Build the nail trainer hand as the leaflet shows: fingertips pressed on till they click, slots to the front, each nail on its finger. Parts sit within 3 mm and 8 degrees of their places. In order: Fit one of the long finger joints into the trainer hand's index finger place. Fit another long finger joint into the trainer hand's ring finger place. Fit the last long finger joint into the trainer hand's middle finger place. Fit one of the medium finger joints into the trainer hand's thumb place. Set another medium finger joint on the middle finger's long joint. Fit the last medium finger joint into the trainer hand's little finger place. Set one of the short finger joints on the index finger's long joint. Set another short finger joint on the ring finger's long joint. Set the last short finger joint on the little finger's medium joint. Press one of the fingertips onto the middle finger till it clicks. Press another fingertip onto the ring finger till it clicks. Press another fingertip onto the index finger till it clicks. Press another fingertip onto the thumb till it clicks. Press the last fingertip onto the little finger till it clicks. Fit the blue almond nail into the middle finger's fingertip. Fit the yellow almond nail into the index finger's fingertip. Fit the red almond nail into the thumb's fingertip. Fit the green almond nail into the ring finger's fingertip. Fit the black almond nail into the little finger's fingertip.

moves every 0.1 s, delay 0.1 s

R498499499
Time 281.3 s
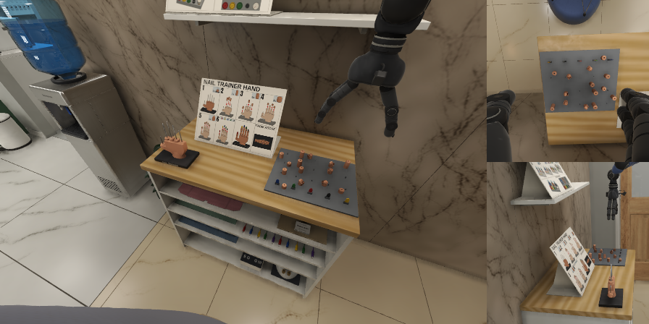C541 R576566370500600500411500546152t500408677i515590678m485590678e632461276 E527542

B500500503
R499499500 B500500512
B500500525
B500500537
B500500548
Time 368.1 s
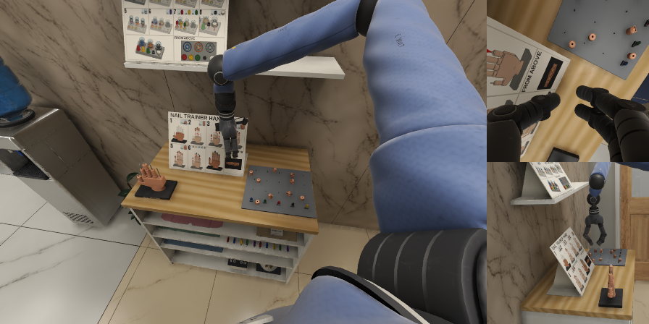C543 R486638416502600500525499403022t500477676i515521678m485522678e580509388 E474543

R547504508501494498500
R534507505501496498500
R519508502501498499500
R508506501
hold
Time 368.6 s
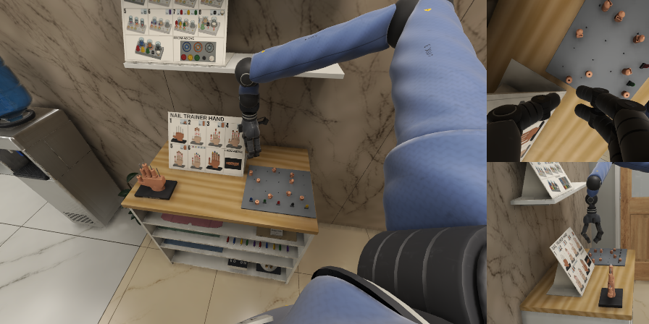C543 R507642420503600502533500406022t500477676i515521678m485522678e597514384 E474543

hold
hold
hold
hold
R499497499
hold
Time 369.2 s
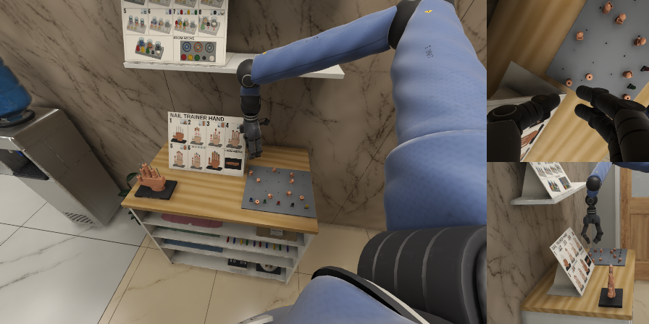C543 R507643421504600502533500406022t500477676i515521678m485522678e598514384 E474543

hold
hold
R500505498
R500512498499500500500
R500519499498500500500e494510505
R499522500498500500500e494514506
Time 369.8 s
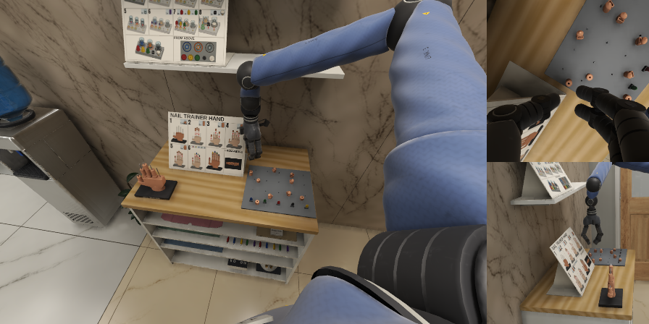C543 R507645421504600501533500406022t500477676i515521678m485522678e597516385 E474543

R499523499498500501500e499523506
R500524498498500501500e503530506
R501524499498500501500e502526505
R500524499e497520505
R499523499499500500500
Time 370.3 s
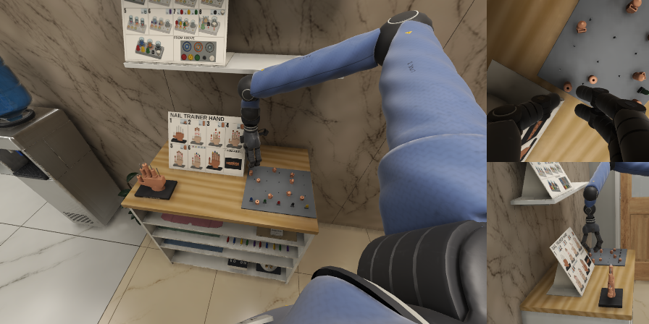C543 R507658421503600496533496406022t500477676i515521678m485522678e596526388 E474543

R499523499498500500500
R499522500498500500500
R500519499
R500514499
R500509498e502513501
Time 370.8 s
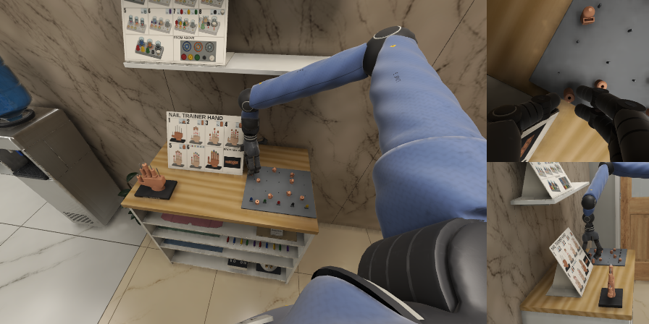C543 R507671421503600494533493406022t500477676i515521678m485522678e593533390 E474543

R499504498e502512501
hold
hold
R500498499t500504500i500496500m500496500
Ri500495500
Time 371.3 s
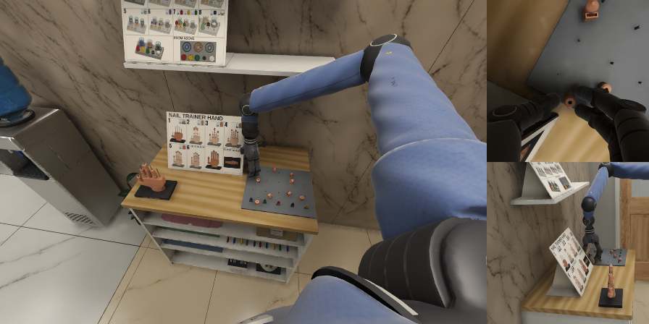C543 R507674421503600494533493406022t500477676i515521678m485522678e593537390 E474543

Rt500505500i500495500m500496500
Rt500505500i500495500m500496500
Rt500504500i500495500m500496500
Rt500504500i500495500m500496500
Rt500502500i500495500m500495500
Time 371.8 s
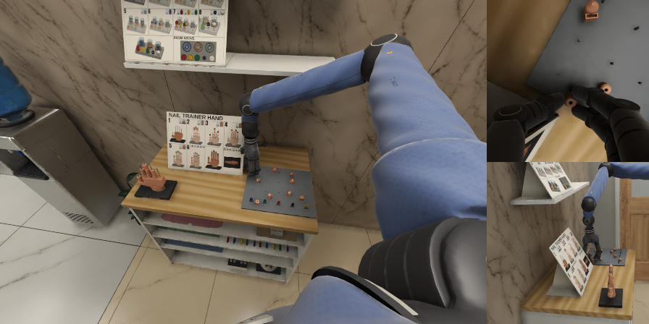C543 R507674421503600494533493406009t500484676i515515678m485516678e594537390 E474543

Rt500499500i500500499m500499500
Rt500503499i500498499m500498499
Rt500507497i500496498m500497498
Rt500509497i500494498m500496498
R499495499t500506498i500496499
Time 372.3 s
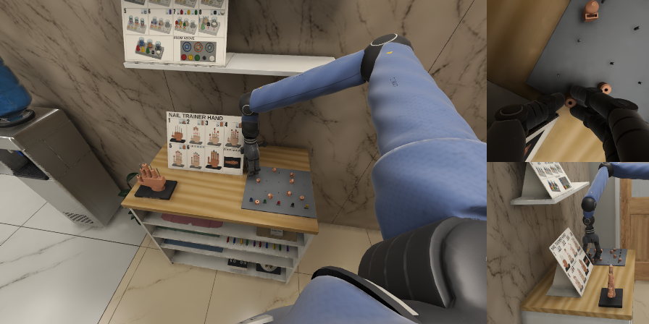C543 R507674421503600494533493406006t500485677i515513678m485514678e594537390 E474543

R499492498i500496499
R500490498
R500491499
R500494499499500500500
hold
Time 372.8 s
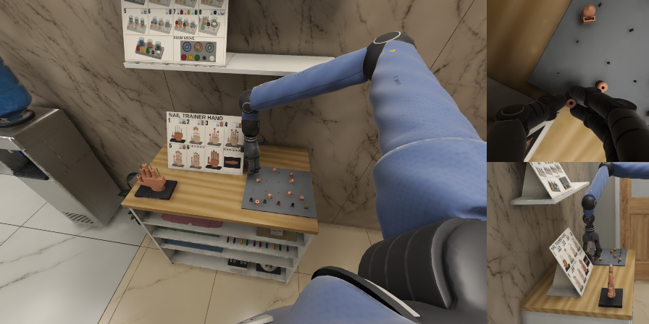C543 R507671421503600494533493406004t500486676i515511678m485514678e594535390 E474543

hold
R499491499
R499482499501500500500
R499473498502500500500
R499467498504500499500e506482495
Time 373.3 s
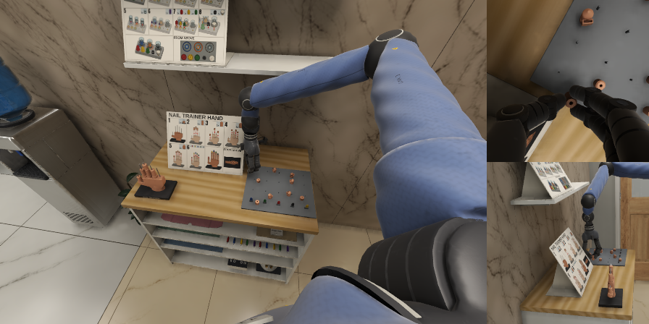C543 R507667421503600493533493406004t500486676i515511678m485514678e595534389 E474543

R499464498506499499500
R499465498506499499500
R499466498503500499500
R498467499
R496470499
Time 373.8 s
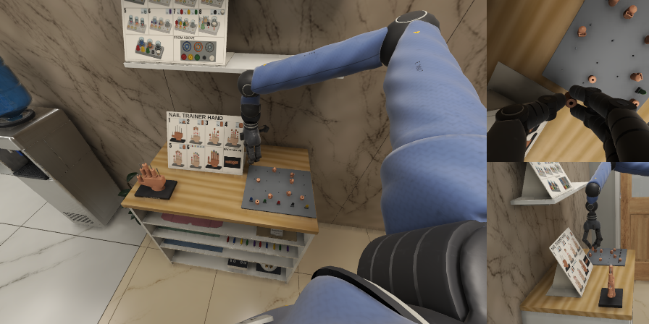C543 R507648421503600502534501406004t500486676i515511678m485514678e599523386 E474543

R490477497498500500500t500506497i500496498m500494498e493489500
R476485493496500500500t500505498i500497499m500495498e479492506
R461491491494500500500e466497512
R451494489495500500500e458500514
R447495487497500500500e458498512
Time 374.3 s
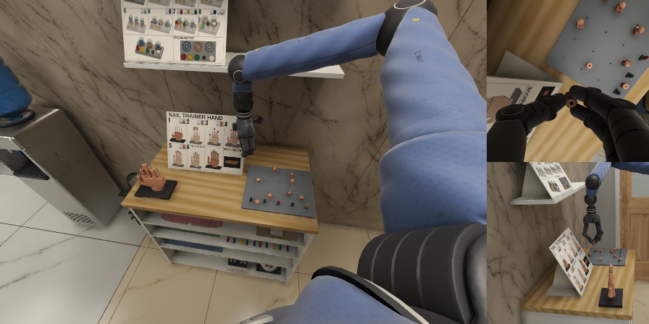C543 R495639418503600495534495406004t500486676i515511678m485514678e586519389 E474543

R447494485498500501500e457499510
R448492485e456500509
R448493486e455500508
R447494486e454499506
R447494486e453498504
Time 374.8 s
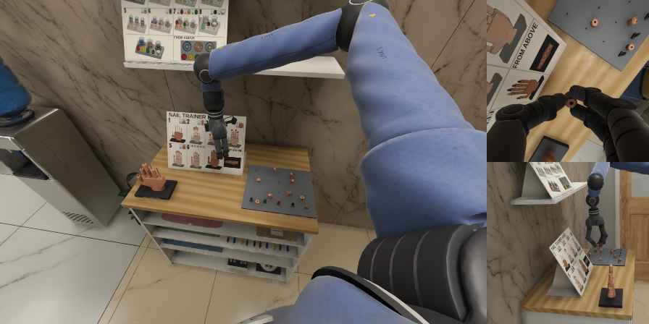C543 R467637411503600493534492406004t500486676i515511678m485514678e562517393 E474543

R448494486e449487499
R448493486e448487497
R447493486e450494497
R447494486
R447494486
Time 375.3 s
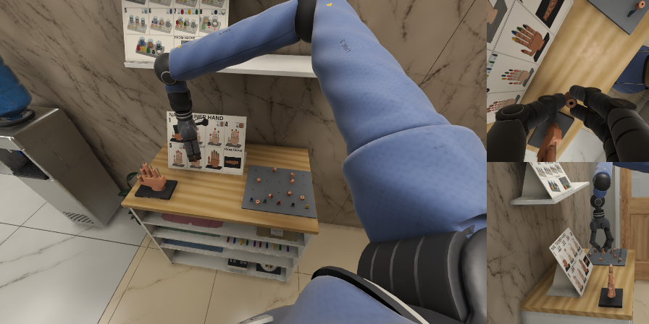C543 R442634405503600493534492406004t500486676i515511678m485514678e540512392 E474543

R448494486
R448493486501499500500
R451494487e452501489
R455497488e457503489
R468503491e470508493
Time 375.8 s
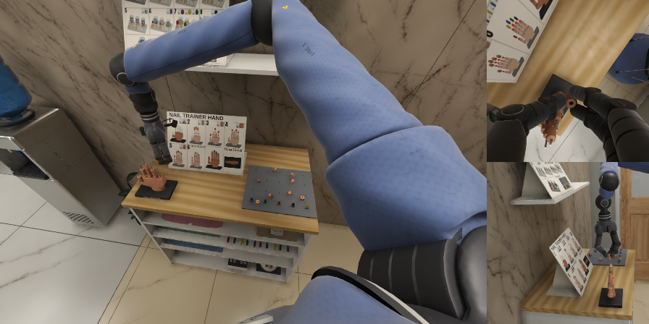C543 R414632398503600493534492406004t500486676i515511678m485514678e514512388 E474543

R481508494e482510497
R493506497
R498501498
R500498499500500501500
hold
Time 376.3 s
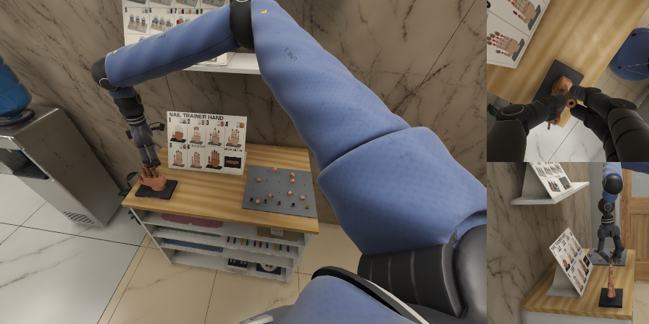C543 R405634395503600493534493406004t500486676i515511678m485514678e506514386 E474543

R499499499
R499502499
R499505500
R500505500
R500504499
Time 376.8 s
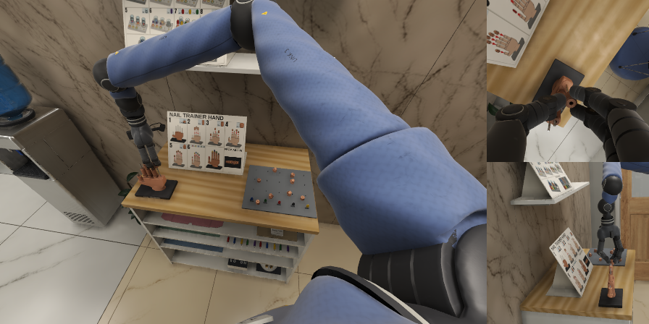C543 R404636396503600493535493406004t500486676i515511678m485514678e505516386 E474543

R500503499
R500503499
hold
hold
hold
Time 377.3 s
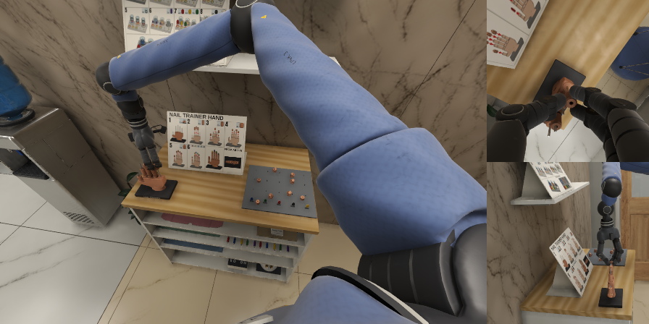C543 R405637396503600493535493406004t500486676i515511678m485514678e505517387 E474543

R499506498
R499515498
R500523498
R500524499
R500520498
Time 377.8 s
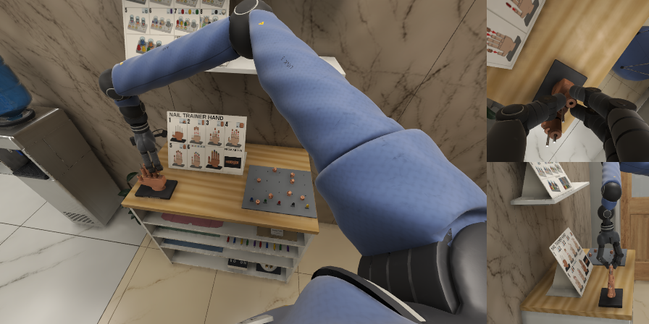C543 R405645396503600493535492406004t500486676i515511678m485514678e504522388 E474543

R500512498500500500500t500503499i500498499m500496499
R500504498t500501500i500499500m500499500
Rt500499500i500501500m500501500
Rt500498500i500502500m500502500
Rt500497500i500504500m500504500
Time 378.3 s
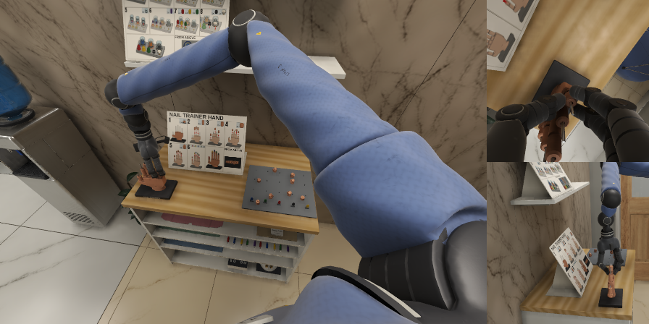C543 R405650396503600493535492406006t500485677i515512678m485515678e504525388 E474543

R499499499t500496500i500505500m500504500
hold
Ri500504500m500501500
Rt500499500
Rt500499500
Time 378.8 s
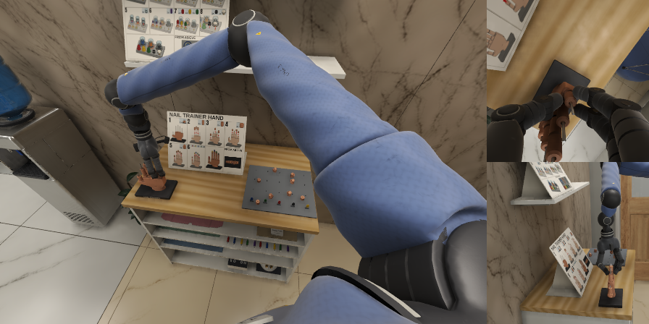C543 R405650396503600493535492406016t500481677i515518678m485519678e504525388 E474543

hold
hold
R500490498t500497500i500503500m500503500
R501482498
R505482498500501500500m500502500
R513488496500502500500e510493502
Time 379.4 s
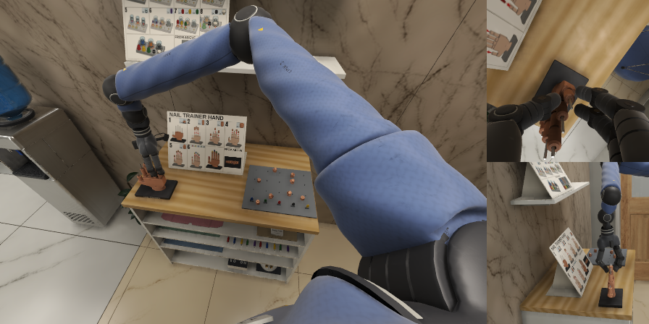C543 R406645396502600493534492406021t500477677i515521678m485522678e506522388 E474543

R528498494500504499500e525497507
R542506491500506500500e539504512
R551511489500507500500e547507513
R554511489500507500500
R554511488500507500500
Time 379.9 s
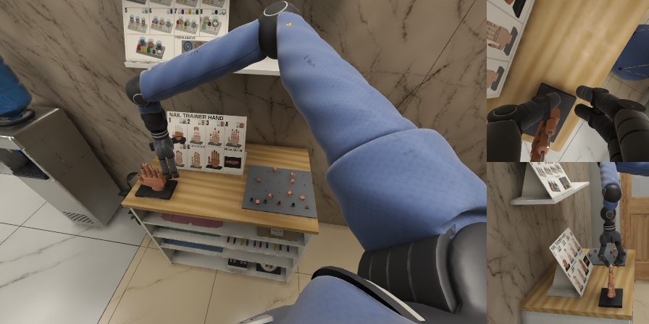C543 R428648392502600493524493403022t500477677i515521678m485522678e527522393 E474543

R553511488499507499500
R553511488499507499500
R553511489500507499500e549507503
R554511489500507500500e552508501
R554511489499507500500e552509499
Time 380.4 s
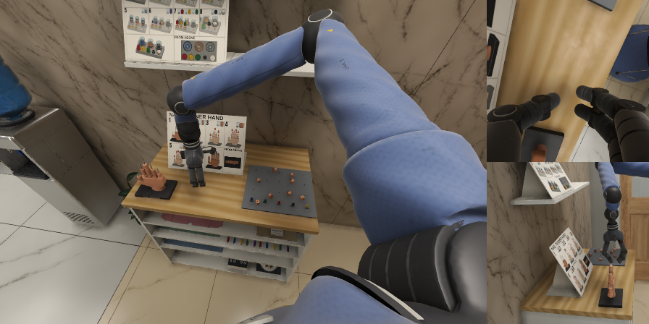C543 R453654387501600494512494401022t500477677i515521678m485522678e549525396 E474543

R555512489499507499500
R553511489500507499500
R553511488500507499500
R554511488500507500500e554510489
R554511489500507500500e554509486
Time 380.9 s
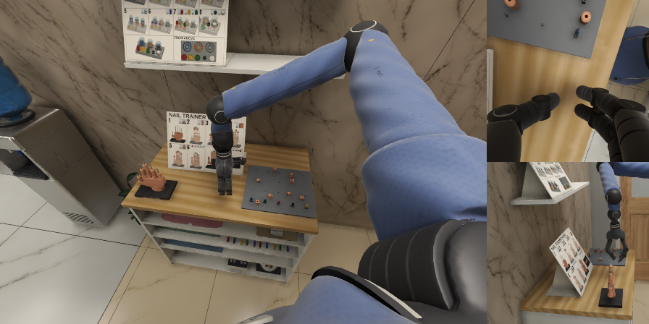C543 R483661382500600493499493400022t500477677i515521678m485522678e578530394 E474543

R553510489500507500500e554511484
R552510489499507499500e553513483
R549511490499507499500e548511482
R536512492500505499500e537513485
R521510495e521510491
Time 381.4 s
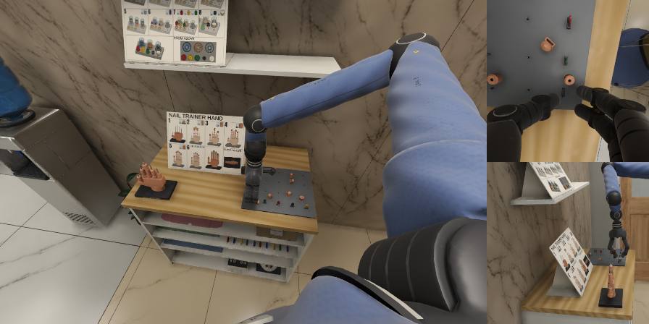C543 R511669377498600493486493401022t500477677i515521678m485522678e609536384 E474543

R509506497500501499500
hold
hold
hold
R500505499
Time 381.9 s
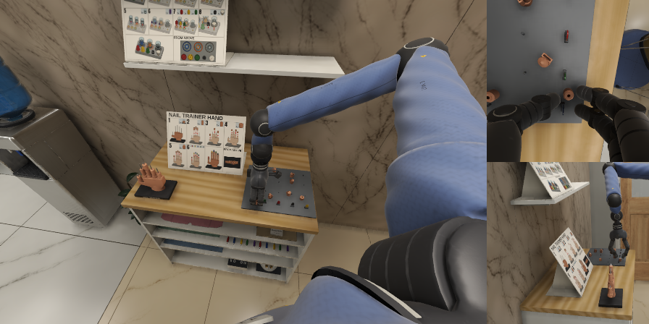C543 R514671377499600493485493401022t500477677i515521678m485522678e611538383 E474543

R500511499
R500513499
R499511499e504513500
R499506499e505511499
Re504506499
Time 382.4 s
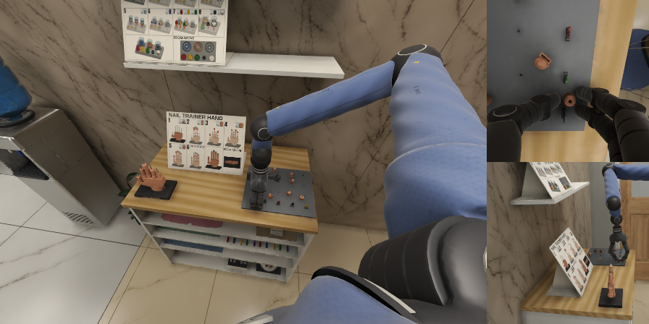C543 R514676377499600493485493401021t500478676i515521678m485522678e610541384 E474543

hold
Rt500503500i500496500m500496500
Rt500504500i500495500m500495500
Ri500495500m500495500
Rt500504500i500495500m500495500
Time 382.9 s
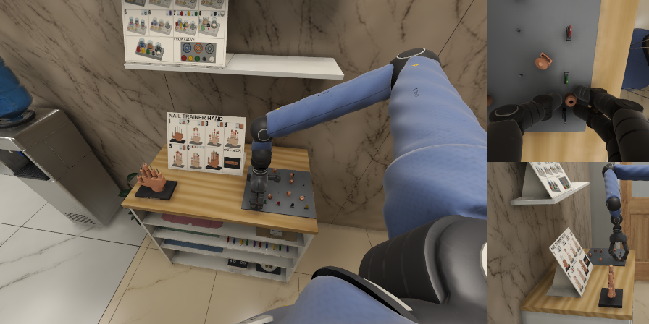C543 R514677377499600493485493401014t500481676i515517678m485517678e611543384 E474543

Rt500504501i500495500m500495500
Ri500495500m500495500
Rt500501500i500495500m500495500
Rt500501499i500499499m500499499
Rt500505498i500497498m500497498
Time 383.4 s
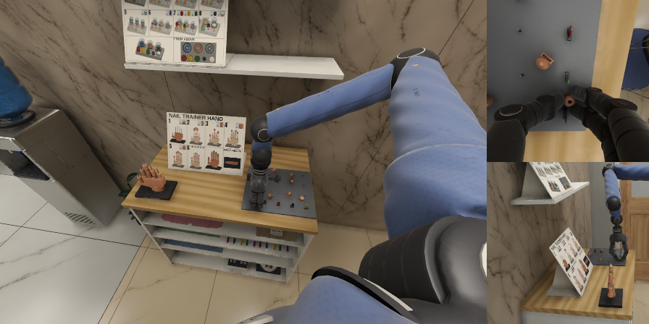C543 R514677377499600493485493401007t500483677i515513679m485512678e611543384 E474543

Rt500508497i500495498m500495498
R500499498t500509497i500494498m500494498
R500496498
R499492498i500493497
R499490499
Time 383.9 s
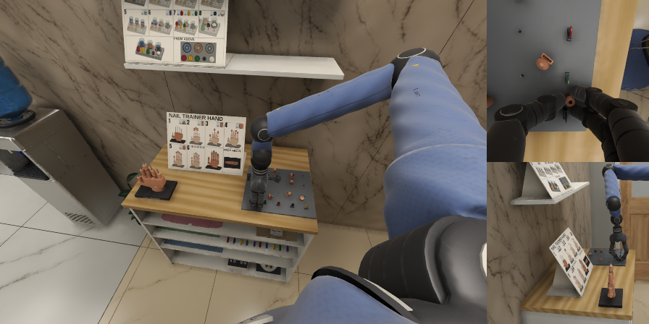C543 R514676377499600493485493401004t500485676i515512678m485512678e611543384 E474543

R499491499
R500494499
hold
Rt500505499i500496499m500496499
R499499499
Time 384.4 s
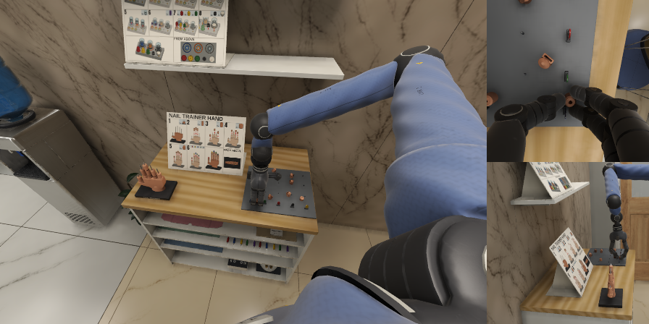C543 R514674377499600493485493401004t500485676i515512678m485512678e612542383 E474543

Rt500505498
Rm500496498
R497495499
R494488500
R483481502500502500500
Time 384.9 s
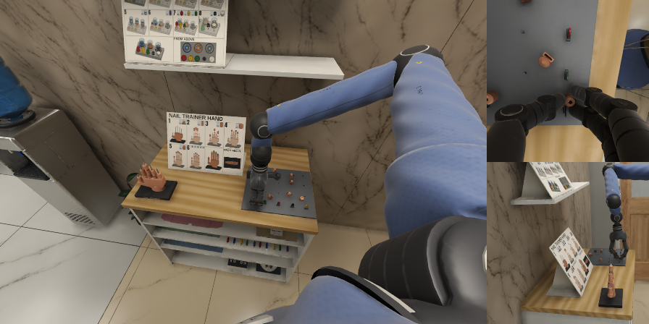C543 R513673377499600493485493401005t500485676i515513678m485512678e611542384 E474543

R467477504500503500500
R455477506500504500500e461486515
R449479507500505500500e455486516
R447480508501505500500e454488514
R447481508501505500500e454492513
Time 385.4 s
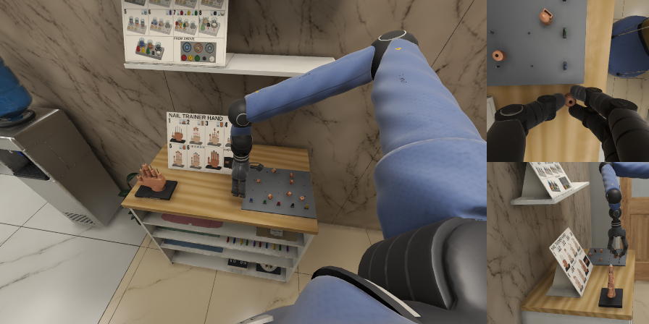C543 R493662380499600493478493403005t500485676i515513678m485512678e595535390 E474543

R448481507500505500500e455492511
R447480507500505501500e456491509
R447482507501505501500e455493507
R447481508501505500500e456492506
R447481508501505500500e455493504
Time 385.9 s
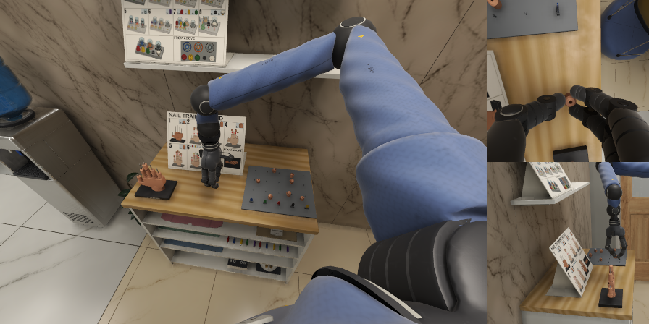C543 R465652385498600494469494405005t500485676i515513678m485512678e570529395 E474543

R447481507501505501500e456494502
R447481507501505501500e455494500
R447480508500505500500e454494499
R447481508500505500500e453494497
R447482507501505501500
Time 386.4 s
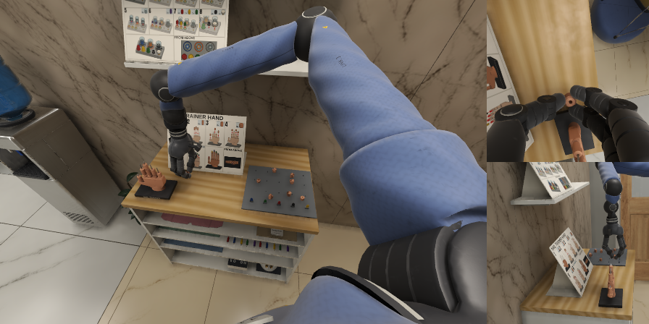C543 R434641390498600494459494409005t500485676i515513678m485512678e539523395 E474543

R448481507501505501500t500506498i500495498e452486491
R448481507501505500500m500495498e449478487
R447480507501505500500t500507497i500494497e449484486
R447481508501505501500e452495487
R448484508501505501500t500508497m500494498e452500486
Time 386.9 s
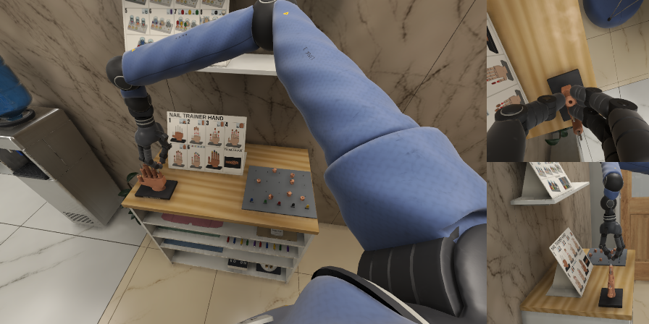C543 R408632394497600494451494413004t500485676i515512678m485512678e517516390 E474543

R450490507501505501500i500494498
R459499505501504501500t500507497
R474508503
R488510501501501500500
hold
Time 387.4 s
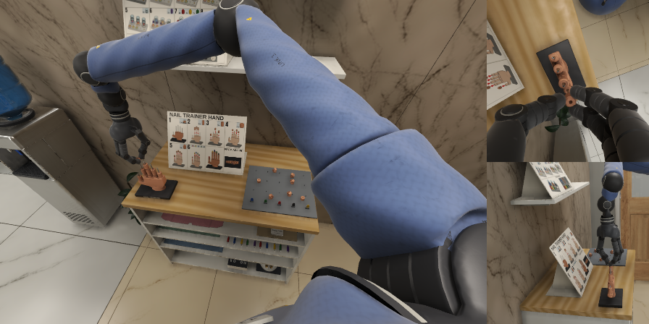C543 R388632397497600495446494416004t500486676i515512678m485512678e495518383 E474543

hold
R500498498501500501500
hold
hold
R500503499499500500500
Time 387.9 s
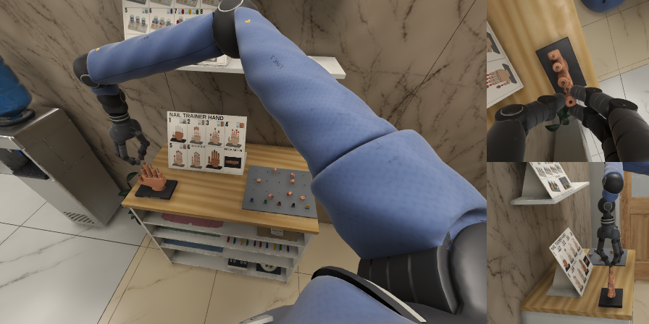C543 R387632397496600496445494416004t500486676i515512678m485512678e496518383 E474543

R500506499
R500506499499501501500
R500504499
R501503499500500500500
R500503498
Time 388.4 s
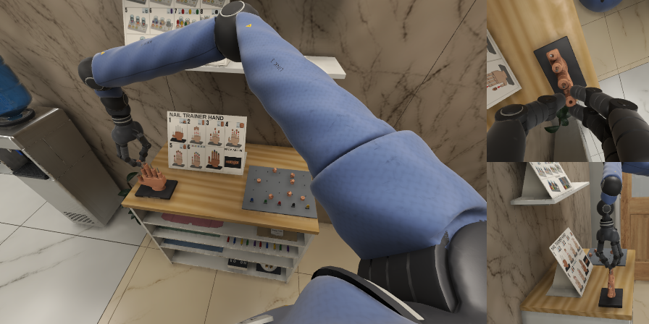C543 R388635398495600494445493417004t500486676i515512678m485512678e496521384 E474543

hold
hold
hold
hold
hold
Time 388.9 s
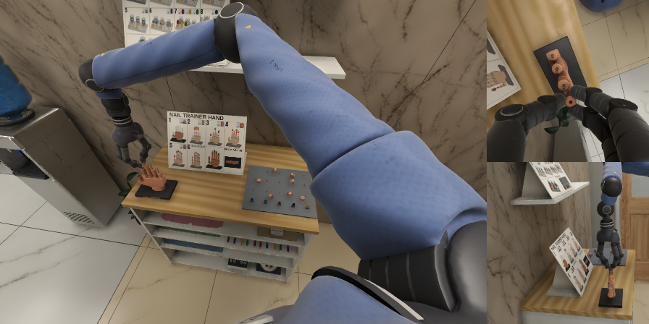C543 R388636397495600494445493417004t500486676i515512678m485512678e496521384 E474543

R500499498
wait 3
R500506498
R500512498
R500513499
R499509498t500506498i500496498m500496498
